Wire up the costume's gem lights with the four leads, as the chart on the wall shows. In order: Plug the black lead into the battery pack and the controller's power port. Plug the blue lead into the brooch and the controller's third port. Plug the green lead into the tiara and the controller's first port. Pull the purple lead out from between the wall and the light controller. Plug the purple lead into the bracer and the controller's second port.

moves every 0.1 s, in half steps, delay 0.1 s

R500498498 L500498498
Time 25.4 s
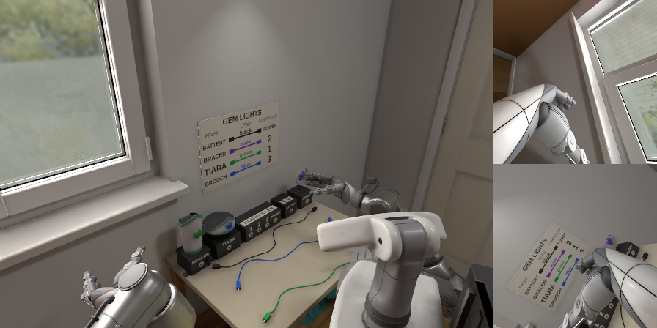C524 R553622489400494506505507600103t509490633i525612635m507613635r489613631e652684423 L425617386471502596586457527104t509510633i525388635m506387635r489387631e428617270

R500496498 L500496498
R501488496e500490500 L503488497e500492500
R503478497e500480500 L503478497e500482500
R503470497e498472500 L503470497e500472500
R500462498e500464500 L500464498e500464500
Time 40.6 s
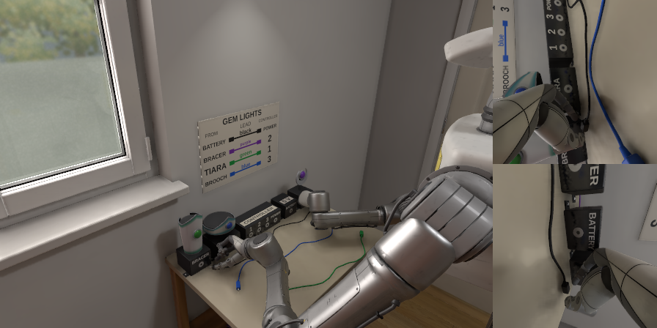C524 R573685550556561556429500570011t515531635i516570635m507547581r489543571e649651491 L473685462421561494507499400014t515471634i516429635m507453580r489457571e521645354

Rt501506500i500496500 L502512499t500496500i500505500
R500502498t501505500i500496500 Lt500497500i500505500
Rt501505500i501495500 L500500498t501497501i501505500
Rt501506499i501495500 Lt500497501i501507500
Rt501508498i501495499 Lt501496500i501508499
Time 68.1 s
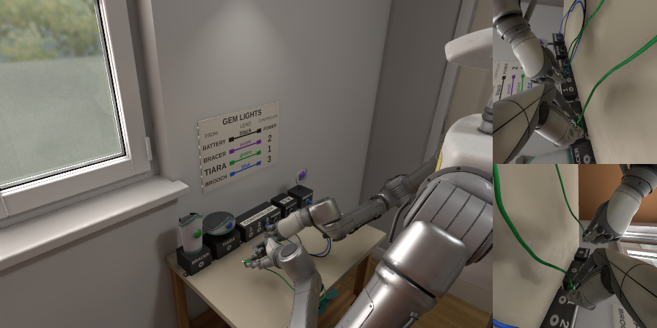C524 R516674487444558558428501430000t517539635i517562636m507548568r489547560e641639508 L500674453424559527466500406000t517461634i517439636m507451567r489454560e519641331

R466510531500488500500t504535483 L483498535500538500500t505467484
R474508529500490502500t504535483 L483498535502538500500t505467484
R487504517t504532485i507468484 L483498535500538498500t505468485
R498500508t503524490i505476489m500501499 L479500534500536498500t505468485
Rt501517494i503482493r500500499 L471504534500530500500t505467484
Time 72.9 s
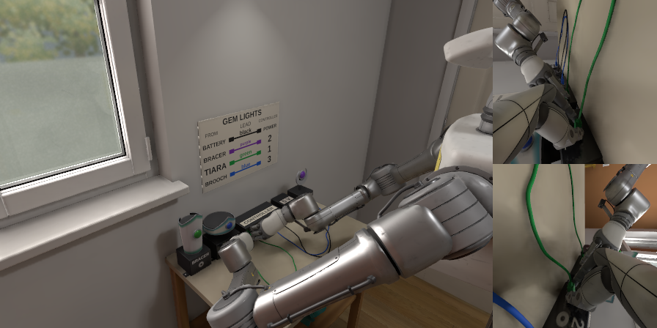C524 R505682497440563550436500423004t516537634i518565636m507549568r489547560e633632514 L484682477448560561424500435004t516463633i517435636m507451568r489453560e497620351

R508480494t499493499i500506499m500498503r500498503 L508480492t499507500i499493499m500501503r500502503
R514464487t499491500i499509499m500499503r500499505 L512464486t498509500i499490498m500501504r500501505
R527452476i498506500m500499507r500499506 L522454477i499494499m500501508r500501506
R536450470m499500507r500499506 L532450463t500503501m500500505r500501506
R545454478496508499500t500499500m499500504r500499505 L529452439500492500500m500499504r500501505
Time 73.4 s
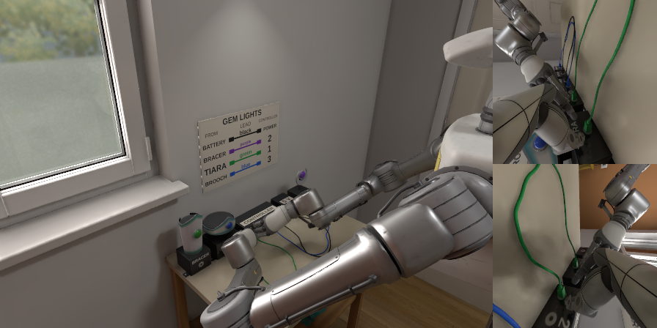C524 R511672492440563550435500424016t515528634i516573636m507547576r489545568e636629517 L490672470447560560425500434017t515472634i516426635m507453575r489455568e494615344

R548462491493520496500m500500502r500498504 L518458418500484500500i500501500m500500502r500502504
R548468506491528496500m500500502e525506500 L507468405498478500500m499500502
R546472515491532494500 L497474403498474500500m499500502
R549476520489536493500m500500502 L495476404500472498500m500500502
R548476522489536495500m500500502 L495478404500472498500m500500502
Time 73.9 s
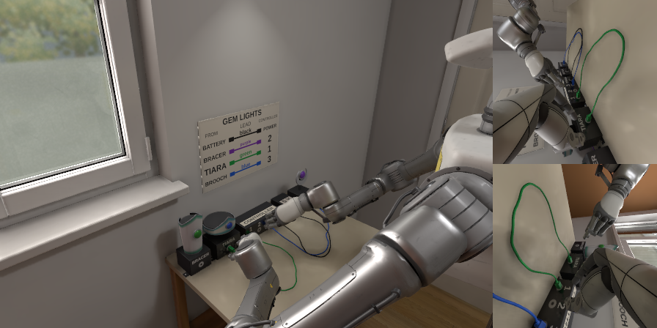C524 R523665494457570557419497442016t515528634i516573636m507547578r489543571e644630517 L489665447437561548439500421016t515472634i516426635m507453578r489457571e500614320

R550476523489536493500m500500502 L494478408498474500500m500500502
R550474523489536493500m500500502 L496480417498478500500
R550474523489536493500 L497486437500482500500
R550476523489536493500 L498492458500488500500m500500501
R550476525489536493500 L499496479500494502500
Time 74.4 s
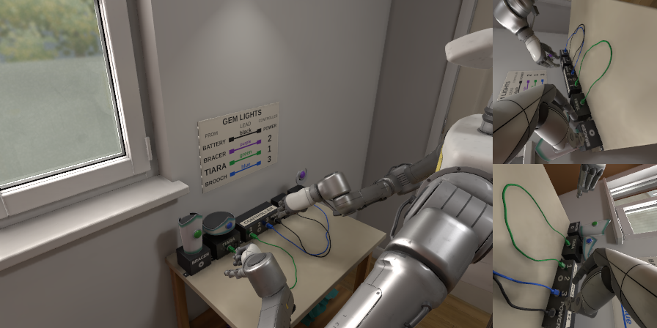C524 R538659500480578560404498471016t515528634i516573636m507547580r489543571e649633515 L488660428430562536454500411016t515472634i516426635m507453580r489457571e508611303

R548476524489536493500
R540480520491530494500 L502498500
R532486514493522496500
R517490508497514497500
hold
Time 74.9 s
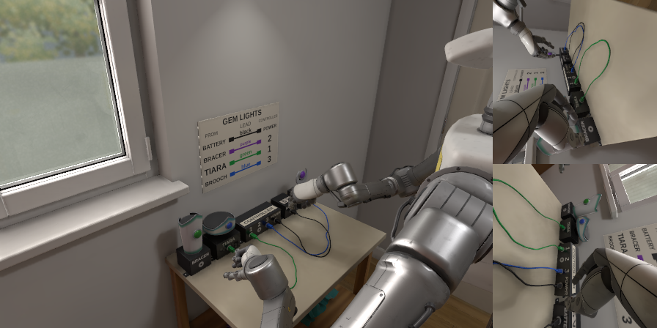C524 R548655505497583556400500494015t515528634i516573636m507547580r489543571e651635514 L487660427430561536455500411016t515472634i516426635m507453580r489457571e508611302

R502498500
hold
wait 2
Rt500499500i500502500
Rt498491502i499511502
Rt496478502i499525501
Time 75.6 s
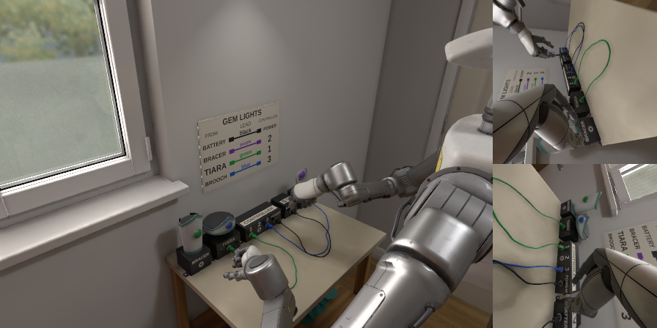C524 R548655505497583556400501495020t514525635i516577637m507547580r489543571e650635513 L487660427430561536455500411016t515472634i516426635m507453580r489457571e508611302

Rt495470500i500531499
Rt496472497i501524497
Ri501514497
hold
hold
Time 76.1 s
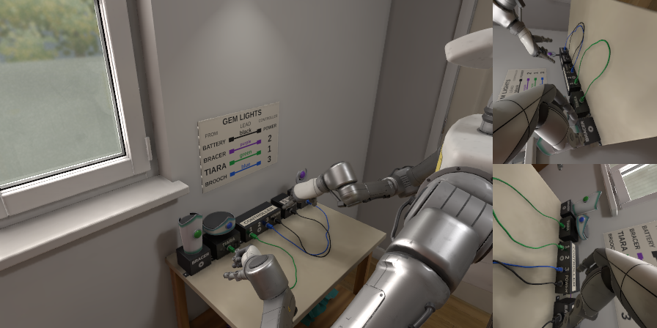C524 R548655505497583556400501495072t509491633i516611635m507547580r489543571e650635513 L487660427430561536455500411016t515472634i516426635m507453580r489457571e508611302

Ri500501500
R492500500498496500500t501504500i500496501
R472500503495490497500t501508501i500492501
R455502507491484494500t502510501i500490501e465470524
R442504510488478491500t502510500i500490500e456464528
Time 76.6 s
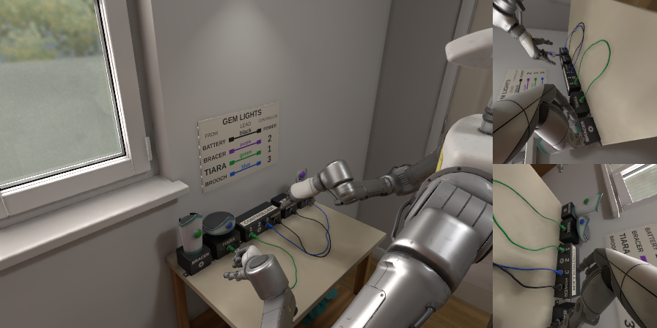C524 R542655505496585553401503488061t510498634i516604636m507547580r489543571e646632516 L487660427430561536455500411016t515472634i516426635m507453580r489457571e508611303

R437504511486476490500t502510499i500491499e453464525
R436502509486476490500t502510496i500490496
R436502509486476490500t502510493i500490493
R435502513486476490500t503510490i500491490
R438502518487476493500t502508493i500495495
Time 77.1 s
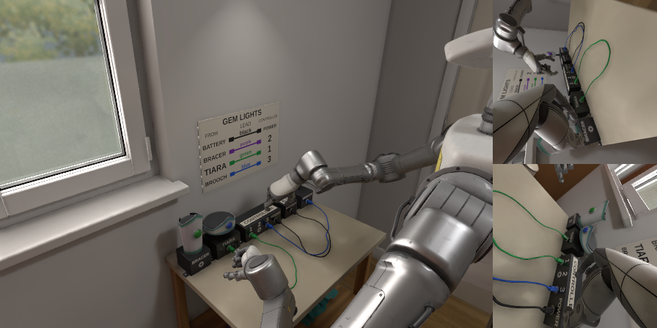C524 R522657509495591540407511464032t514517625i516585626m507547580r489543571e632622522 L487660427430561536455500411016t515472634i516426635m507453580r489457571e508611302

R443502523487478493500t500506500i500494500m500500499r500500499
R450504527489482493500t499497502i500499499m499500500r501500500
R453504530491486496500t500499498i500498497r500500501
R457504533493488496500t500501496r500500501
R460504535493488496500t500503499i500500499m501500500
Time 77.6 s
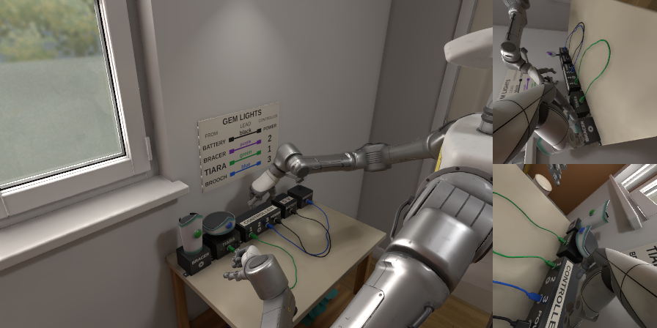C524 R510659516495595532414512450029t514518623i516581624m506547580r489543572e619613524 L487660427430561536455500411016t515472634i516426635m507453580r489457571e508611302

R460504535493488496500t501510498i502490497m501500498r500500498
R460504535493488496500t500500499i500499500m501500500r500501500
R460502535495488497500t500500499i500499500r500501500
R460502535495488497500t499496500i499505501m500500501r500500501
R465502534495488497500
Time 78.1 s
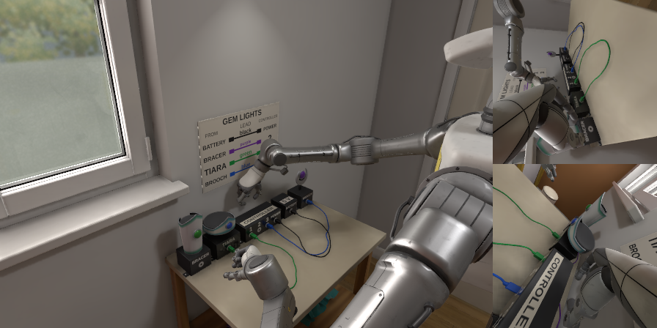C524 R498661525496597525421512440025t515521622i517579623m507547580r489544571e606605522 L487660427430561536455500411016t515472634i516426635m507453580r489457571e508611302

R470502528495490497500
R481500518497494497500
R494498507
hold
hold
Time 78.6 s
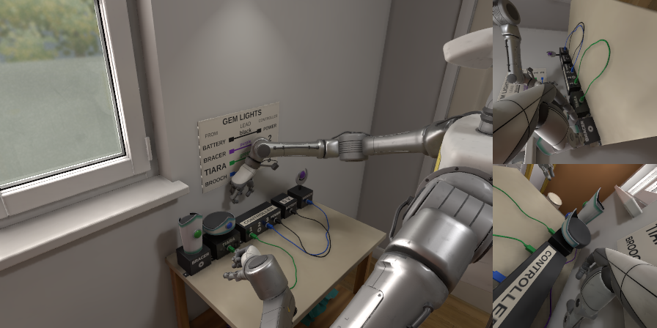C524 R494661529497598522424512436027t515520622i517581623m507547580r489544571e597601518 L487660427430561536455500411016t515472634i516426635m507453580r489457571e508611302

hold
hold
R504498501
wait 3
R506518501
R507536504
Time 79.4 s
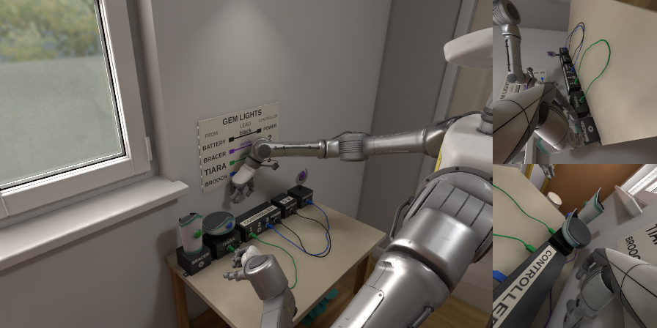C524 R494662530497597522424512436027t515520622i517581623m507547580r489544571e598602518 L487660427430561536455500411016t515472634i516426635m507453580r489457571e508611302

R507546506
R505544505
R503542503
R502540500
R502540500
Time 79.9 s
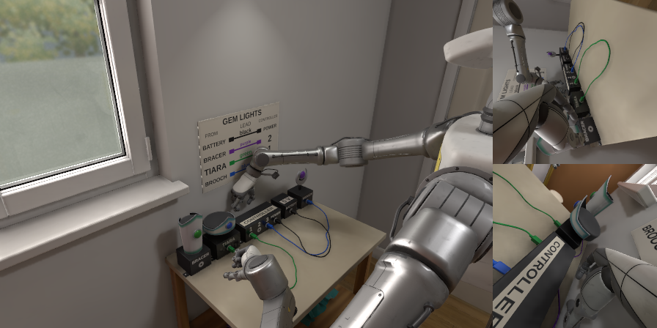C524 R494675531497598522424512436027t515520622i517581623m507547580r489544571e595606513 L487660427430561536455500411016t515472634i516426635m507453580r489457571e508611302

R501538502
R500536502
R501534502
R502528500
R502520500
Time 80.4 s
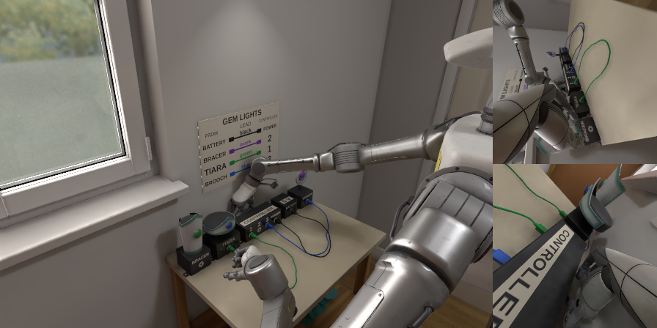C524 R494685532497598522424512436027t515520622i517581623m507547580r489544571e590608508 L487660427430562536455500411016t515472634i516426635m507453580r489457571e508611302

R502516500
R502514500
R504508499
hold
hold
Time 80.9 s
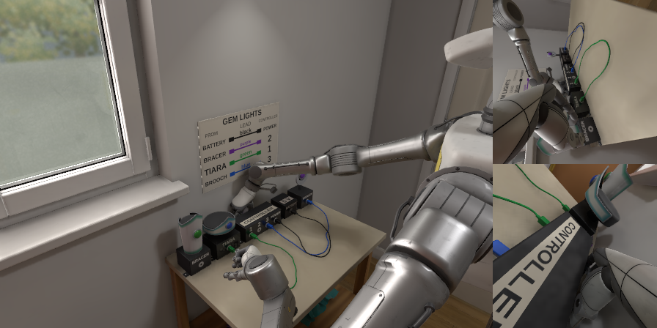C524 R493689532496597522424512436027t515520622i517580623m507547580r489543571e587608504 L487660427430561536455500411016t515472634i516426635m507453580r489457571e508611302

Rt500502500i500500501
Rt501505500i500496501
hold
R506502501t501504501
Rt501504501i501496501
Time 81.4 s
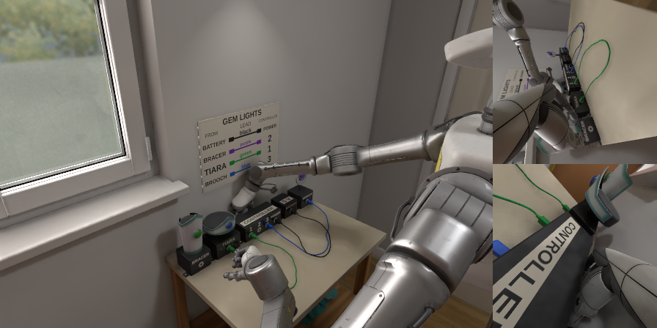C524 R493689532496598522424511436020t516525622i517577623m507547580r489543571e587608504 L487660427430561536455500411016t515472634i516426635m507453580r489457571e508611302

Rt501504500
Rt501505500i501496501
Rt501505500i500496501
Rt501505500i500496501
Rt501505500i500496501
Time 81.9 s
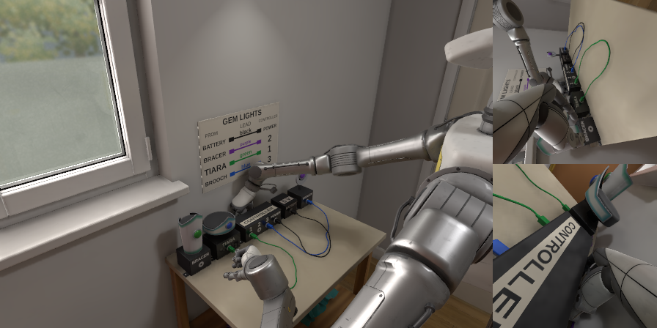C524 R493689532496597522424511436010t517532622i518571623m507547580r489543571e586608504 L487660427430561536455500411016t515472634i516426635m507453580r489457571e508611302

Rt501505500i501495500
Rt501505500i501495500
Rt501505500i501496500
Rt501505500i500496501
Rt501505500i500496501
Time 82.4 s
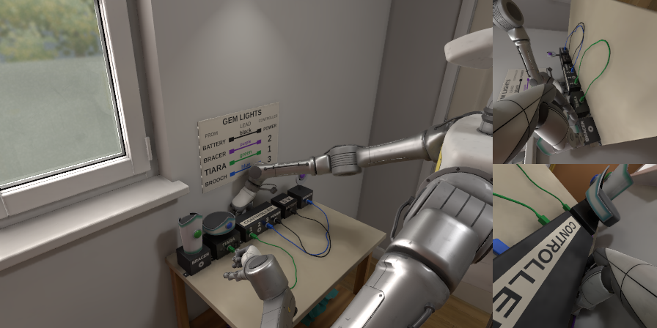C524 R493689532496597522424512435000t518540622i519564623m507547580r489543571e587608504 L487660427430561536455500411016t515472634i516426635m507453580r489457571e508611302

Rt501505500i500496501
Rt501505500i501496500
R506500500t501505500i501495500
Rt501506500i500495500
R506500500500500500500t500501500i500495500
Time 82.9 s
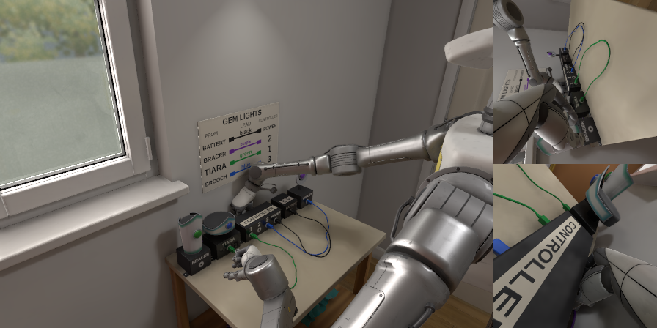C524 R493689532496597522425512436000t519545623i519559624m507547580r489543571e587608504 L487660427430561536455500411016t515472634i516426635m507453580r489457571e508611302

Rt500501499i500495499
Rt501504499i501498499
Rt501507498i501496498m500500499r500500499
Rt501510496i501493496m500500496r500500497
Rt501510496
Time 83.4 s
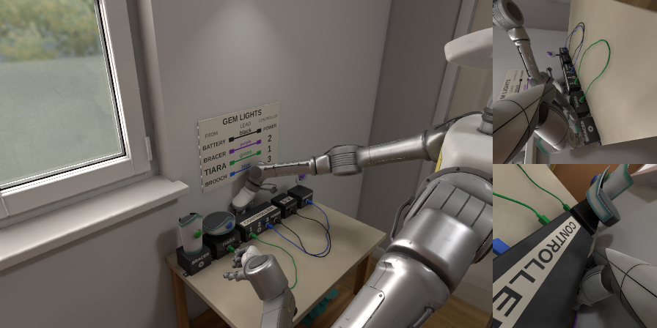C524 R493689532496597523425512435000t519545623i519557624m507547577r489544569e587608504 L487660427430561536455500411016t515472634i516426635m507453580r489457571e508611302

Rt501510496m500500497r500500497
Rt501510496m500500497r500500497
Rt501510496m500500497r500500497
R505502497t501510496m500500497r500501497
Rt501509496m500500497r500501497
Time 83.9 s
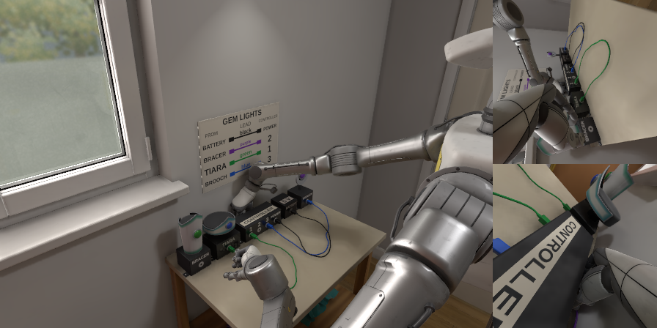C524 R493689532496597523425512435000t519545623i519557624m507547573r489544565e587608504 L487660427430561536455500411016t515472634i516426635m507453580r489457571e508611302

Rt501510496m500500497r500501497
Rt501510496m500500497r500501497
R507502498t501510496m500500497r500501497
Rt501510496m500501498r500501498
R507504498t501510496r500501499
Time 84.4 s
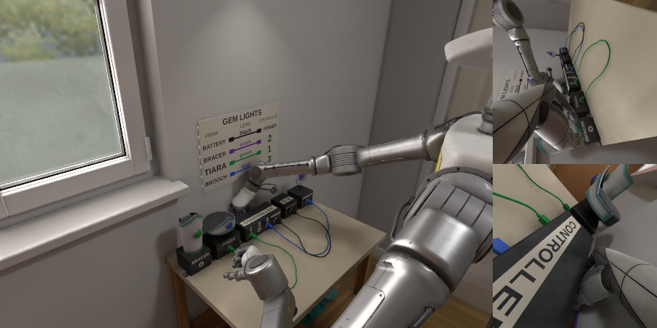C524 R493689532496597522425512436000t519545623i519557624m507548568r489546560e587608504 L487660427430561536455500411016t515472634i516426635m507453580r489457571e508611302

Rt501510496m500501499
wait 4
R507496498
R507488496
R507480496t501509496
R507474498t501507497i501495497
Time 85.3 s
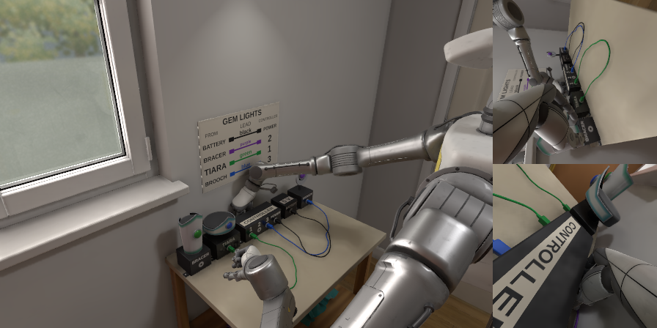C524 R493688532496597522425512435000t519546623i519557624m507549568r489546560e589609506 L487660427430562536455500411016t515472634i516426635m507453580r489457571e508611302

R507466496t501505498i501497499m500499502r500499501
R507456496m499499503r500499503e515484524
R507450498m499499504
R507446498i500496498r500499503
R507448498
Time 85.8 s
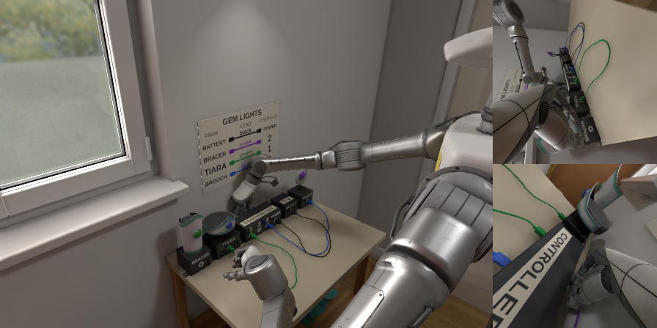C524 R494676531496597523424512436000t519546623i520558625m507547572r489545564e595606514 L487660427430561536455500411016t515472634i516426635m507453580r489457571e508611302

R507448498m500500501
R507454498t501505498
R505464497t501506498i501494497r500501499
R504480499t501507497m500501499r500501498
R502492499t500504498r500500499
